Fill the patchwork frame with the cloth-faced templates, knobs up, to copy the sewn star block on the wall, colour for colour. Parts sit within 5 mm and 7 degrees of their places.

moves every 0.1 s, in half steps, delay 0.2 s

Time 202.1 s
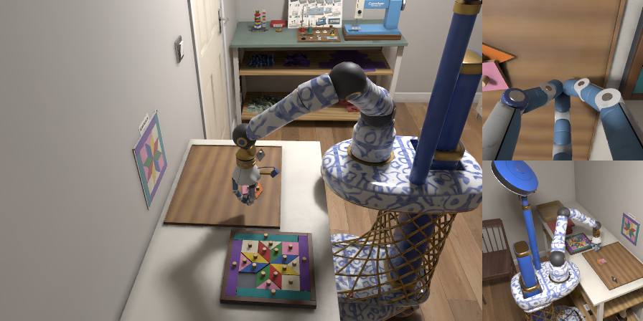C536 R497712488500600500442500419000t500492647i507504648m493504647e563604477

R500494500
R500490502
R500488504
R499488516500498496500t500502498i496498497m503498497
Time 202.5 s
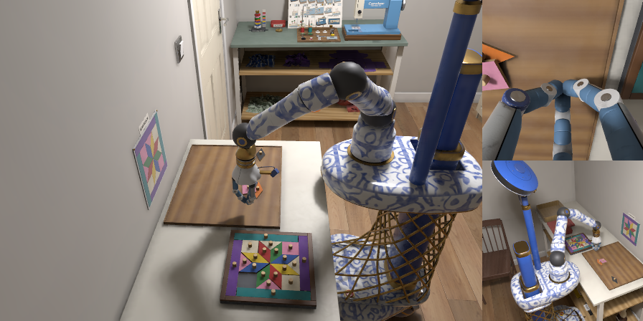C536 R497711488500600500442500419000t500493647i507504647m494504647e563604477

R497490534500498494500t500497499i502501499m498501499
R496494554500496490500t500491499i507504499m493504499
R497496572499494486500t500491500i508505500m492505500
R495500580501494486500e459512530
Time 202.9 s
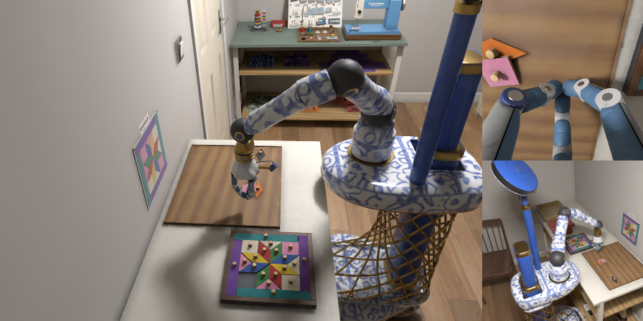C536 R496709493503600500443501418002t500491646i508504647m493504646e562603479

R493504580501494486500e459518526
R495506566502494488500
R496506550500496490500
R499506534500498494500
